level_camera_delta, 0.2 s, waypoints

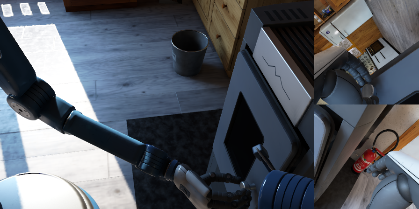R 318 640 215, 0 100 0, 99 0 16, 136, tips 21 -15 175, 30 148 177, 6 149 178, -18 150 173, -40 147 146. L 257 819 402, 99 1 17, -17 -3 99, 41, tips 25 -36 176, 30 -96 178, 5 -100 178, -18 -93 173, -39 -96 155. Camera 1431, 1 74 67, 100 -2 0

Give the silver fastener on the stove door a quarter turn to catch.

R500500500500500500500 L480500498500500500519t496511500i500489500m500491499r500486500l500485500
